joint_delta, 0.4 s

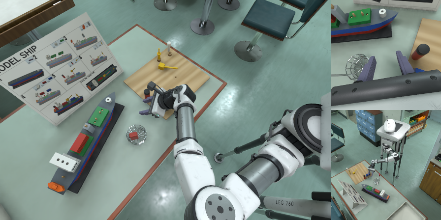R joints -60 109 103 133 133 69 -99, 742 4 970, 69 13 -71, 18 -98 0, 49. Torso joints 672. Base. Camera 556 268 1625, 13 -40 -91, -92 -38 3

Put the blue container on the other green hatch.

R477488522565554407585500 B500500500
